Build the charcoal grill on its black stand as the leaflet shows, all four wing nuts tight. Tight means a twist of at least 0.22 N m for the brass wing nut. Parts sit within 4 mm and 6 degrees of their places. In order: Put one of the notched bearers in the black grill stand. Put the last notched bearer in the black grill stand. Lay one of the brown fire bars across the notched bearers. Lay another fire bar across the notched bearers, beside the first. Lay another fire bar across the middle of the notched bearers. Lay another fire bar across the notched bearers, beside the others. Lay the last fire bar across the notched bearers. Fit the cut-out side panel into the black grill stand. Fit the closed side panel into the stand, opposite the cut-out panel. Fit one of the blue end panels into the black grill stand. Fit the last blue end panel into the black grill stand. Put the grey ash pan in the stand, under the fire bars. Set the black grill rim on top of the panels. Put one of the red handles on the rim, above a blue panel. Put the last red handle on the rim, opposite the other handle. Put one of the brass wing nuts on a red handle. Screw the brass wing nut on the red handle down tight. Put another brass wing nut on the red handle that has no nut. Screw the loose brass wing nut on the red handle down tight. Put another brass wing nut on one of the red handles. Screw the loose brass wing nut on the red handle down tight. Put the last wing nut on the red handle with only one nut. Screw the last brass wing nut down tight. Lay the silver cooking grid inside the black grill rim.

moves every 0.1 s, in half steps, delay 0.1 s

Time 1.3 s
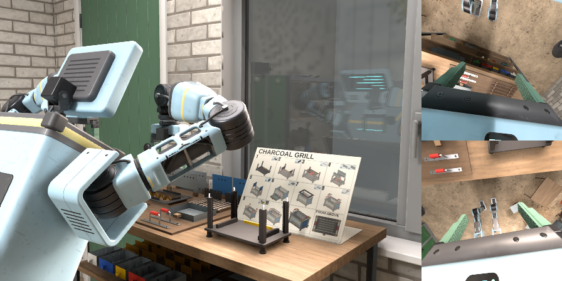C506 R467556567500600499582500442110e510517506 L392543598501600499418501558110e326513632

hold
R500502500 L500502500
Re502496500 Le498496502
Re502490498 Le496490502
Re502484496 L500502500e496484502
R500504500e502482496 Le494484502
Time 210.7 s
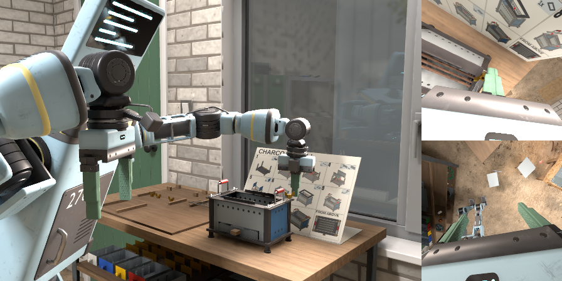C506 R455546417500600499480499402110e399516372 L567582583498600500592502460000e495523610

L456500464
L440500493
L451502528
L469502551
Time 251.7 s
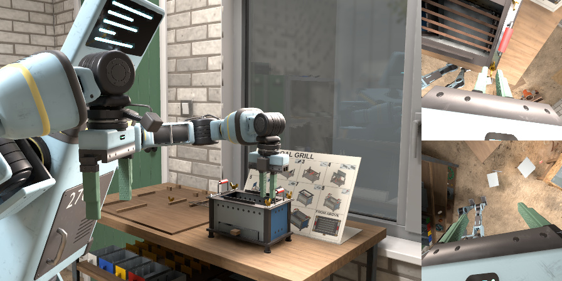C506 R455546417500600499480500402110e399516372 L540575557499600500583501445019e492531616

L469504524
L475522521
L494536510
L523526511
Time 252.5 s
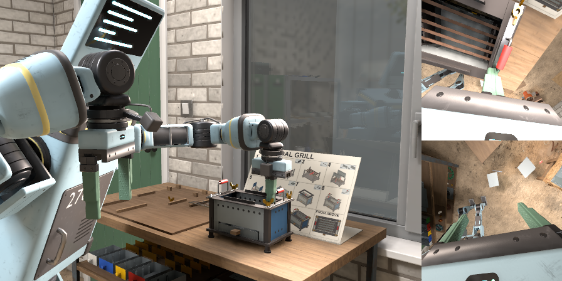C506 R455546418500600499480499402110e399516372 L544581561498600500583501445000e491534618

L491500441
L462500460e502496496
L443500485
L447500521
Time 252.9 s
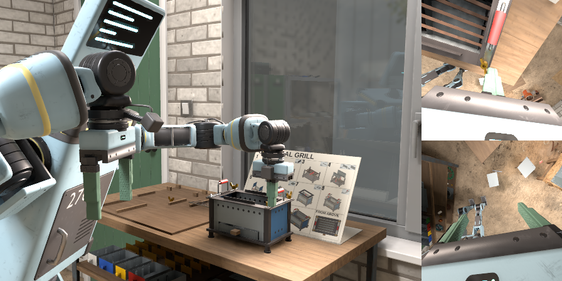C506 R455546417500600500480500402110e399516372 L541581552499600501583501445000e495534612

L464502546
L497502556
L528500549
L551500525
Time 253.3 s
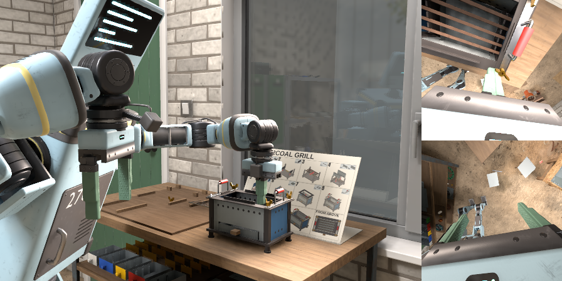C506 R455546417500600500480500402110e399516372 L537581561499600500583501444000e490534621

L558500495
L544500464
L519500445e524492453
L483500445
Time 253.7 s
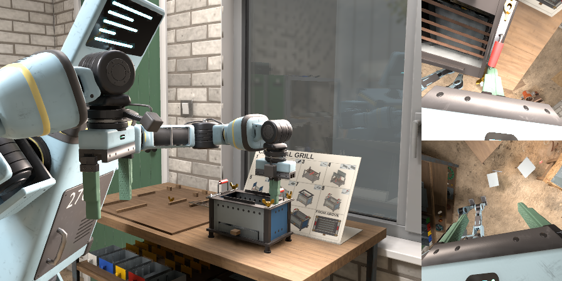C506 R455546418500600499480499402110e399516372 L546581558498600500583501445000e493535615

L456500462
L442500493
L447502525
L472502549
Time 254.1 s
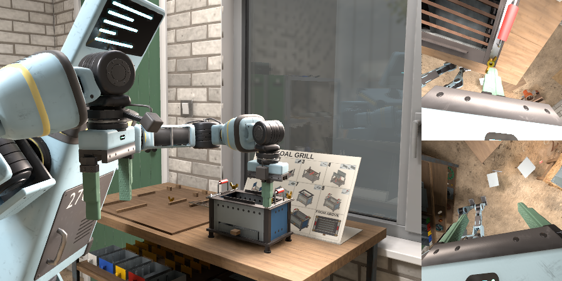C506 R455546417500600500480500402110e399516372 L538581553500600501583501445000e494534614

L501500558
L534500544
L555500523
L555500489
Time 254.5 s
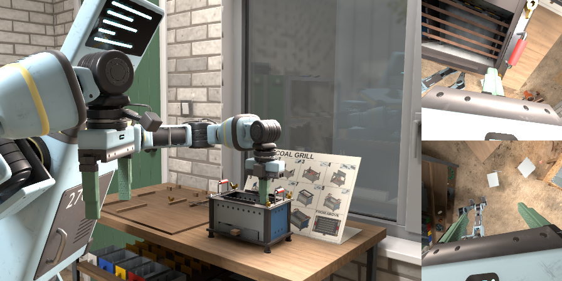C506 R455546418500600499480500402110e399516372 L540581563499600500583501445000e490535621

L542500458
L511500442e522492455
L479500445
L454500468500500498500
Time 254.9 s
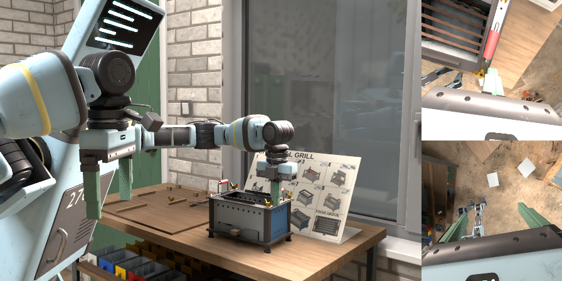C506 R456546417500600499480499402110e399516372 L545581555499600501583502445000e494534612

L440502497
L452500532
L473500553
L509500555
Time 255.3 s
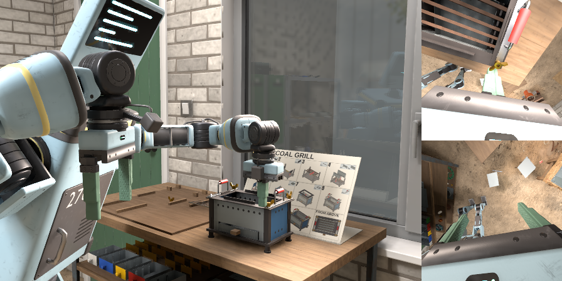C506 R455546417500600500480500402110e399516372 L536581556500600501583501445000e492535617

L538502544
L555502515
L555500483
L534500456e526492451
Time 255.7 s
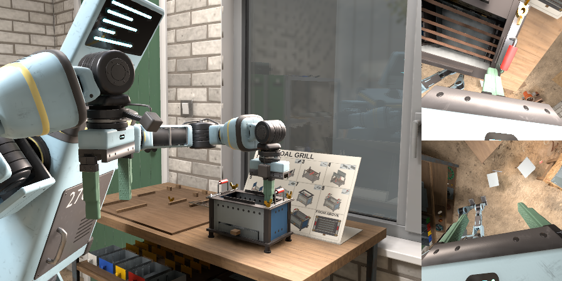C506 R455546418500600499480499402110e399516372 L543581562499600500583501445000e491535619

L507500442
L472500451
L449500469
L448500505
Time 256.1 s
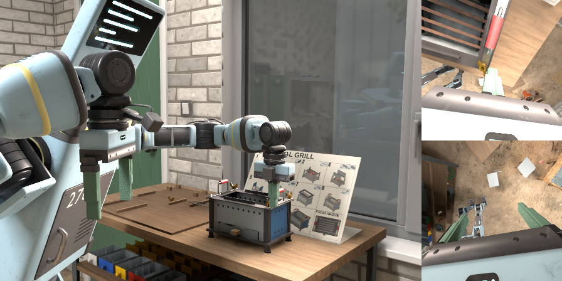C506 R455546417500600499480499402110e399516372 L542582552499600501583501445000e495534612

L456498532
L474480531
L491464518
L500472504
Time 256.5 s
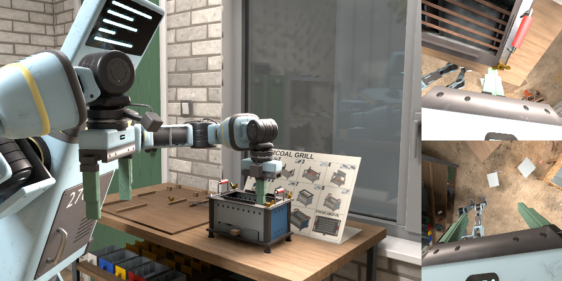C506 R455546418500600499480500402110e399516372 L535579557500600501583501445000e491534619

L502490500
hold
hold
L522500503500460500525
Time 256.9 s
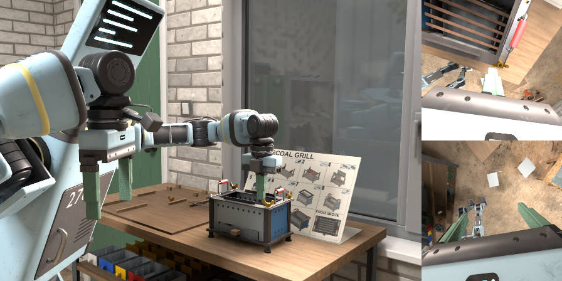C506 R455546417500600500480500402110e399516372 L535576557499600501583501445000e491533619

L540500504500420500500e511494481
L530500501500406500500e507492488
L512500501500404498500e502496496
L500500500500404498500e500502500
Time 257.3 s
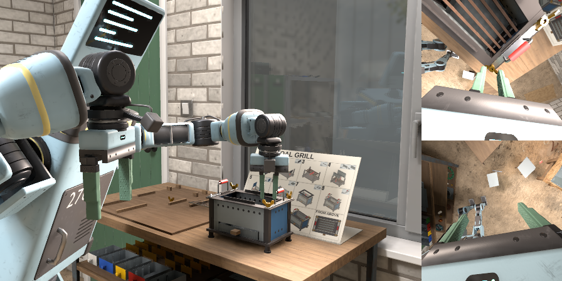C506 R455546417500600500480500402110e399516372 L541576558498600500600502497025e492532616

L498498500500404498500
L500502500500404498500
L502504500498412498500
L500516500498444500500e498502504
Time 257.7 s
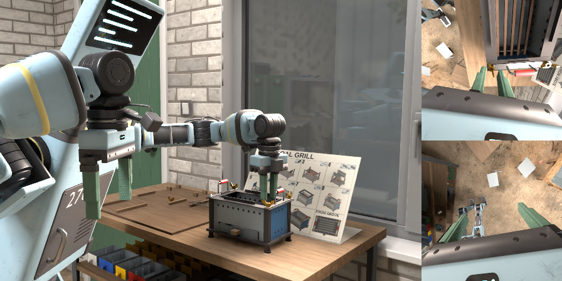C506 R455546417500600499480500402110e399516372 L541576557500600500578501563025e492533616

L500528500
L500524500
L500518500
hold
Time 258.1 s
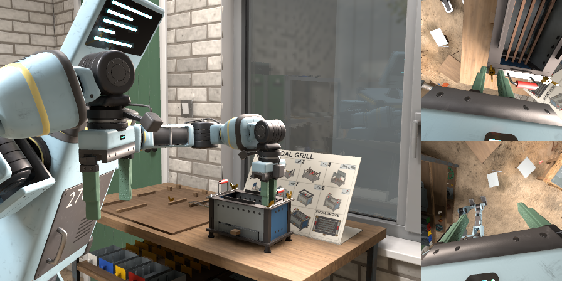C506 R455546417500600499480500402110e399516372 L541581557499600499566501575025e492534617

hold
hold
L500500500500500500475
hold
hold
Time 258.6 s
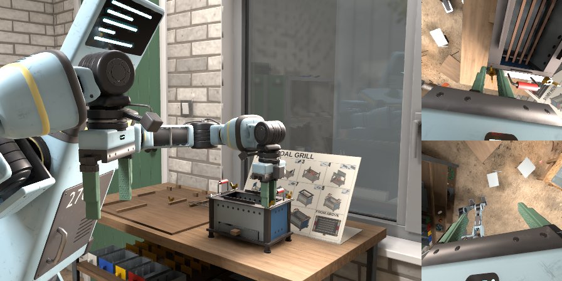C506 R455546417500600499480500402110e399516372 L541582557499600499566501575022e492535617

hold
L500500500500526500500
L500500500500572500500
L500500500502604502500
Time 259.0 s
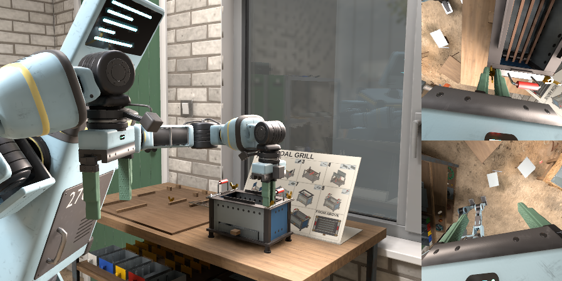C506 R455546417500600500480500402110e399516372 L541582557499600499571501570012e492535617

L500500502502614502500e502496498
L500500502500616500500
L500502502500616500500
L502500502500610502500e500496498
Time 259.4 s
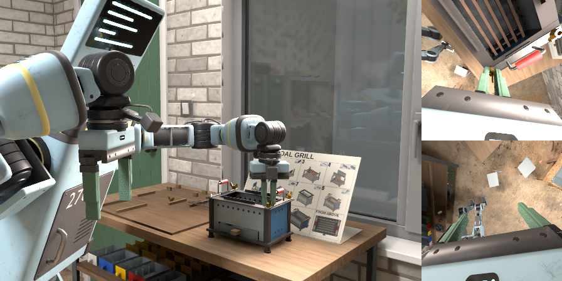C506 R455546417500600500480500402110e399517372 L541582557499600500600501496012e492535617

L502500502502598502500
L502500500500590500500
L502502500500586500500
L502500500500568500500
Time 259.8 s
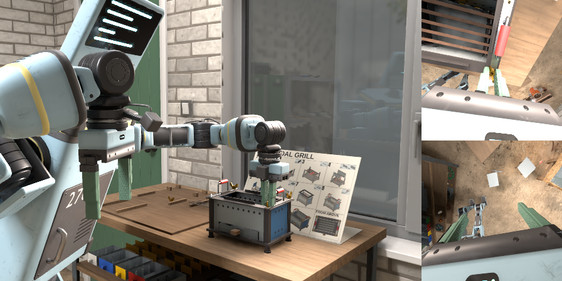C506 R455546417500600500480500402110e399516372 L541582557499600501571501430012e492534617

L502500500500534500500
L502500500500512500500
hold
hold
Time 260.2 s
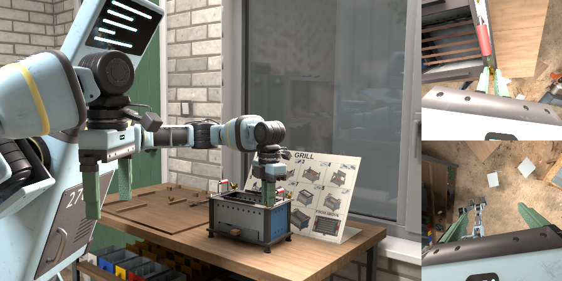C506 R455546417500600500480500402110e399516372 L541582558499600501548501412013e492535617

L502500500500504500510
hold
hold
hold
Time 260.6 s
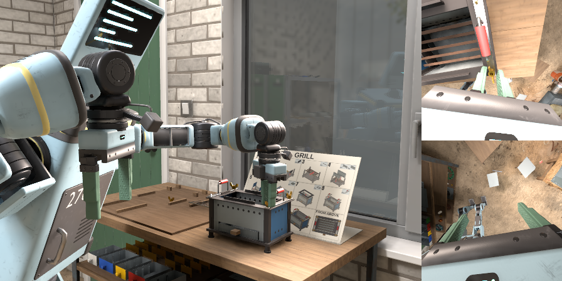C506 R455546417500600499480500402110e399516372 L541582558499600501547501412023e492535617

L500486500e500486500
L500458500
L493438512500494500500
L478438535500486500500
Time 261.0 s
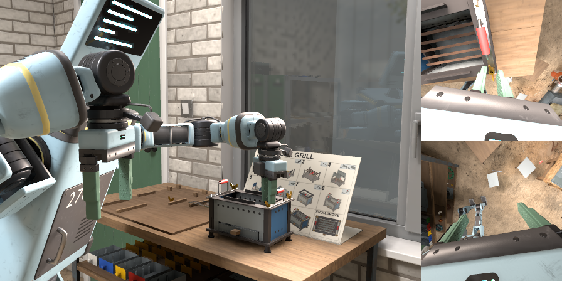C506 R455546417500600499480499402110e399516372 L541578558500600501546501411023e492532616

L463454562500476500500
L450478584500468500500
L445496595500464500500
L443502597500462502500
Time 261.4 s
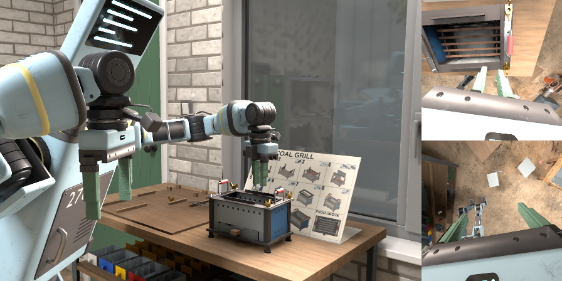C506 R455546417500600500480500402110e399516372 L534568570500600501560501420023e485529627

L443502595500462502500
L443502595500464500500
L443502595500464500500
L443502597498462502500
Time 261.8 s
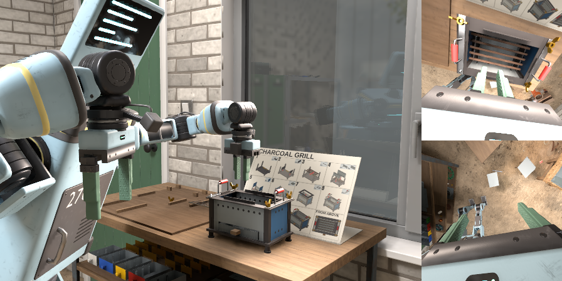C506 R455546417500600500480500402110e399516372 L522568591500600501580500440023e468531644

L443504597498462502500
L443506595500464500500
L443512593500464500500
L445518593500464502500
